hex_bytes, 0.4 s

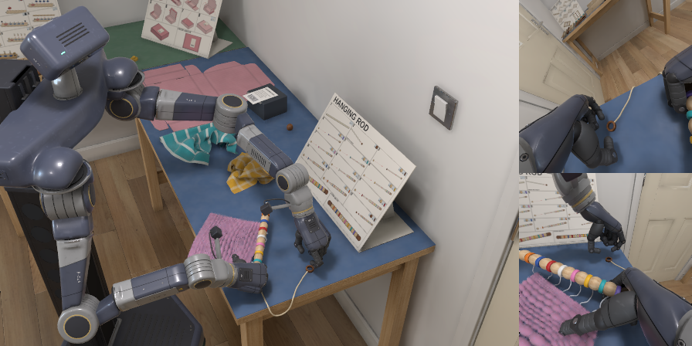R -36 1165 996, 8 81 58, 100 -4 -9, 31, tips 60 -13 115, 19 33 102, 5 33 87, -10 37 59, -15 24 69. L 105 1139 1024, -5 100 6, -55 -7 83, 20, tips 17 -22 107, 17 -71 108, 6 -44 74, -10 -40 66, -21 -39 60. Base. Camera 1953, -1 63 78, 100 2 0

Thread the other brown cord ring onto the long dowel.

800800800800800800AE28008008008008008008008008008008008008008008007E377983C8C07E3890CBE800800800800800800800800800800800800800800800800800800
